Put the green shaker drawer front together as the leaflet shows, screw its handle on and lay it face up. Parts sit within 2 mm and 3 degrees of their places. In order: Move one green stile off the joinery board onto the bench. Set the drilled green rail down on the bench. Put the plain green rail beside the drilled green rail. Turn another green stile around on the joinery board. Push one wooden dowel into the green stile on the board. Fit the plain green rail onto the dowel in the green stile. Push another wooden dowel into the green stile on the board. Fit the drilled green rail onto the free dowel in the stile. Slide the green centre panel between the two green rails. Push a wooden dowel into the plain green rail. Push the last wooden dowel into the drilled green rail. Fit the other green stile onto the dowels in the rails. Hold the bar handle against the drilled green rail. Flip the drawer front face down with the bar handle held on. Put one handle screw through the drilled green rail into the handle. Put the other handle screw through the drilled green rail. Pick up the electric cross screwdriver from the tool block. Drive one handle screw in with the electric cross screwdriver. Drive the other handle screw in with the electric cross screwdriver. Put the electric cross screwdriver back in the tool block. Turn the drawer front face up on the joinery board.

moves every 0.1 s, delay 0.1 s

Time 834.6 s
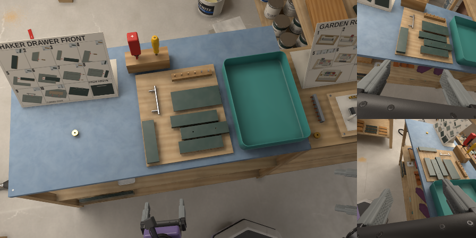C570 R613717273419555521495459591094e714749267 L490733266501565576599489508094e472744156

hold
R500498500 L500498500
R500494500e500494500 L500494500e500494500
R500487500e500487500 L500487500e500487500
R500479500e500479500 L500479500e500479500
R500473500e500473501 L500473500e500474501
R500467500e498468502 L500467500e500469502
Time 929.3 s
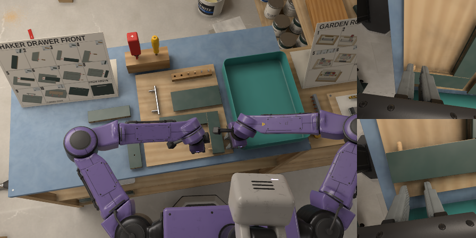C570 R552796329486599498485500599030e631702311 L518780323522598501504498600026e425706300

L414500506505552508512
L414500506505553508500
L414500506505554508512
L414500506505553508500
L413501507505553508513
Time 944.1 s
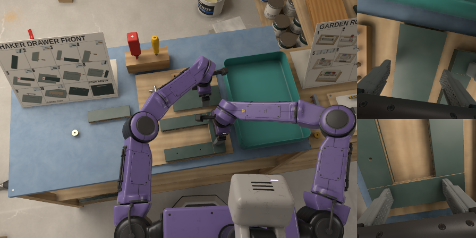C570 R538793341489599498485500599094e615702318 L527791381502600500515500401094e477713318

L499511501
L500510501
L500509501
hold
L500503501
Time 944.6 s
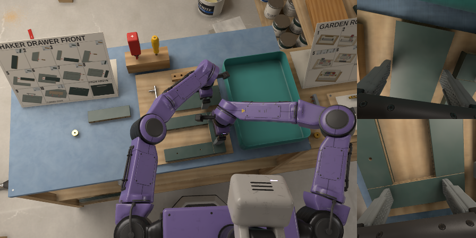C570 R538793341489599498485500599094e615702318 L527796381500600500515500401094e478715318

hold
hold
L500501501500500500460
L500501501500500500460
L500501501500500500460
L500501501500500500490
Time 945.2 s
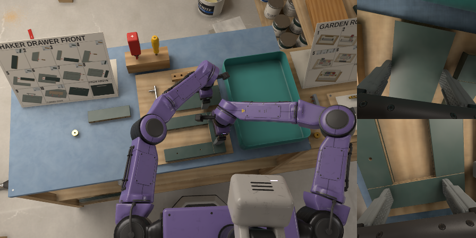C570 R538793341489599498485500599094e615702318 L527796381500600500515500401090e478715318

L500501501500500500490
L500501501500500500490
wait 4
L500495501
L500488501
L497473500
L491464498
L473468494
L456481487499500499500
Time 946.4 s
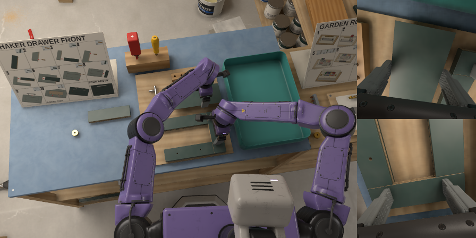C570 R538793341489599498485500599094e615702318 L526789380500600501515501401090e476710318

L446492474499500498500
L445496460499500496500
L448496449500500495500
L450496444500500494500
L451496442500500494500
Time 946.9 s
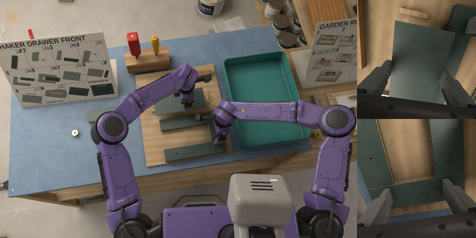C570 R538793341489599498485500599094e615702318 L507784369504600502515501401090e448701313

L451497442499500493500
L451497442499500493500
L451497442500500493500
L451497442500500494500
L454497445500500494500
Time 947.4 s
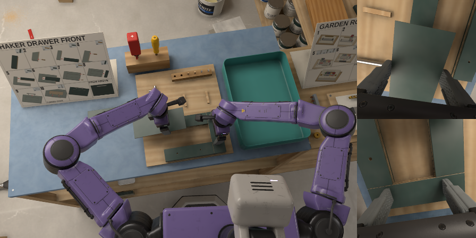C570 R538793341489599498485500599094e615702318 L484782343514599503515501401090e414699287

L468498460
hold
hold
L500501500
hold
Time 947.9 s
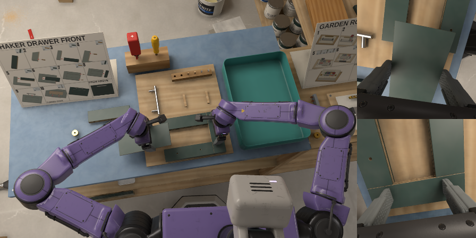C570 R538793341490599498485500599094e615702318 L474781331519598503515500401090e405702274

hold
hold
hold
L485514498498500508500
L471527495497500516500
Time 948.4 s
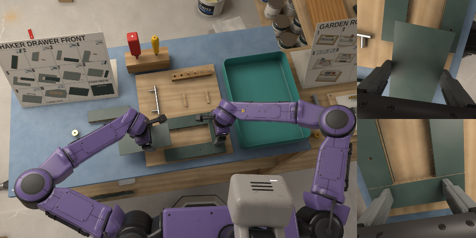C570 R538793341489599498485500599094e615702318 L473781331517598503515500401090e406702274

L465536493497499519500
L471535495497499517500
L483531497
L493526500
L499520500
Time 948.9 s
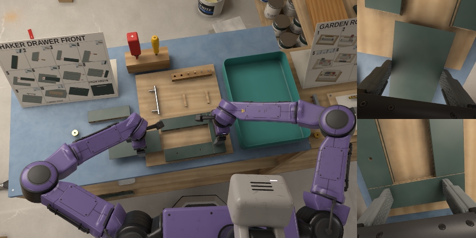C570 R538793341490599498485500599094e615702318 L463794329498600499516500401090e408702278

L501514501
hold
L500504500
hold
hold
L501500501
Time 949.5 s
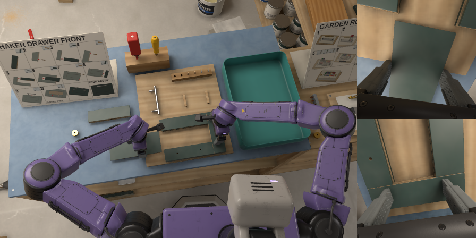C570 R538793341489599498485500599094e615702318 L463798329498600500516500401090e408703280

L502498501
L504495501500500500500
L504493501
L503494501
hold
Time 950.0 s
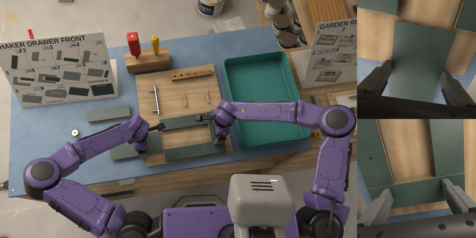C570 R538793341489599498484500599094e615702318 L464797329498600500516500401090e409703281

hold
hold
L502501502
L504501502500501500500
L506501502
L506501502
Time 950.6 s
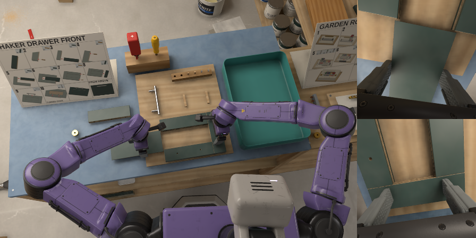C570 R538793341489599498484500599094e615702318 L465796329498600500515500401090e409702281

L506501502
L507500502
L507500502
hold
hold
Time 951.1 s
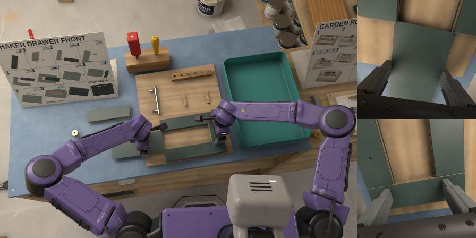C570 R538793341490600498484500599094e615702318 L466796329497600499513500401090e410702283

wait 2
L503500501
L502500500
L501500500
hold
L502499502
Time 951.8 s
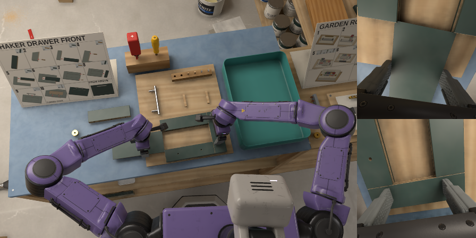C570 R538793341490600498484500599094e615702318 L466796329498600500514500401090e410702282

L501499503
L501499504
hold
L500501503
L500501502
L502501501
